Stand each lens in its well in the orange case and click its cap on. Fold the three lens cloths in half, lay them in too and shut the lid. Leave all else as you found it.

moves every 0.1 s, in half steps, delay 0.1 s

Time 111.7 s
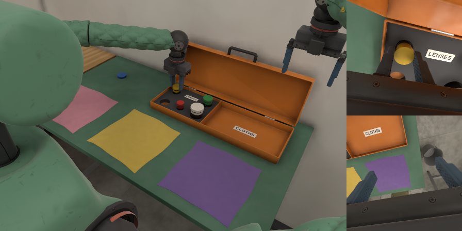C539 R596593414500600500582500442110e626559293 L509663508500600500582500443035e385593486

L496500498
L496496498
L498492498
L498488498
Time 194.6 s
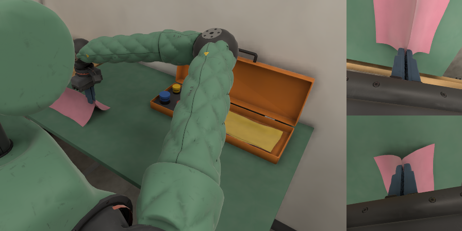C539 R424656471500600500444500417003e532573411 L380656501500600500444500417003e281596422

R518452492 L518450494
R520452490 L522452492
R520462490 L522460490
R518470492 L518470492
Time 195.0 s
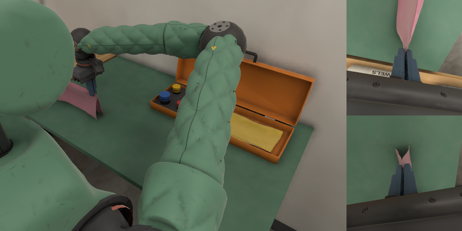C539 R427647470500600500444500417003e536568409 L384646500500600500444500417003e282595424

R514478494 L512478494
R508486496 L508486496
R504492496 L504492496
hold
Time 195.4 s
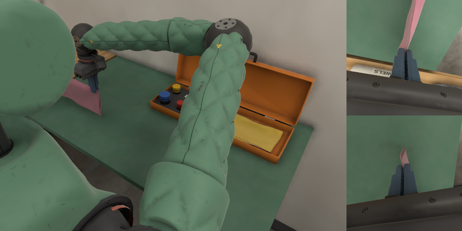C539 R430643469500600500444500417003e538566407 L386643499500600500444500417003e283595425

hold
hold
hold
hold
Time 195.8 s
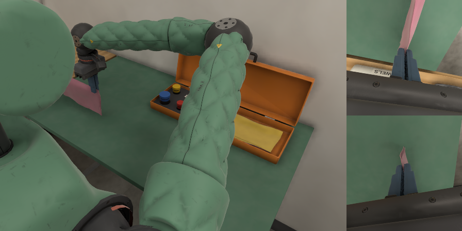C539 R430643469500600500444500417003e538565407 L386643499500600500444500417003e283595425

hold
hold
hold
hold
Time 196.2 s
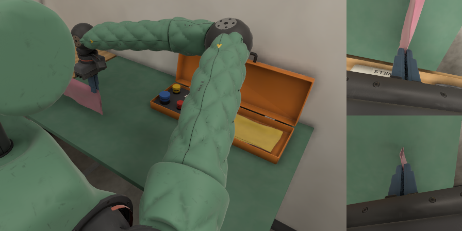C539 R430643469500600500444500417003e538565407 L386643499500600500444500417003e284595425

hold
hold
hold
R510496492502502500500 L510496492
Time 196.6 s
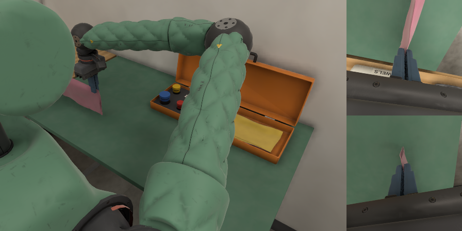C539 R430643469500600500444500417003e538565407 L386643499500600500444500417003e283595425

R522496484 L522496484
R538496476 L538496476
R548498470 L550496470
R562498462 L564496464
